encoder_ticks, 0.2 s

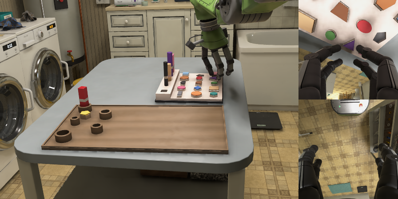R joints -29 -39 91 58 124 143 63, 388 -28 127, 0 0 -100, 0 100 0, 126, tips 18 -74 147, 18 74 147, -18 74 147, -18 -74 147. L joints 28 31 25 38 49 -111 -133, 604 417 41, 14 -18 -97, 78 63 0, 31, tips 19 24 146, 18 -23 146, -18 -20 146, -18 20 146. Torso joints 786. Base. Camera -523 235 401, 87 33 -37, 34 -94 -5
1720,1607,3088,2704,3458,3673,2763,126,18,-74,147,18,74,147,-18,74,147,-18,-74,147,2371,2397,2336,2480,2606,783,537,31,19,24,146,18,-23,146,-18,-20,146,-18,20,146,786,0,0,2048

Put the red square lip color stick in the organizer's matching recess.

1719,1605,3088,2706,3458,3673,2763,126,18,-74,147,18,74,147,-18,74,147,-18,-74,147,2386,2349,2426,2503,2647,699,635,32,19,24,146,18,-24,147,-18,-23,146,-18,23,146,786,0,0,2048
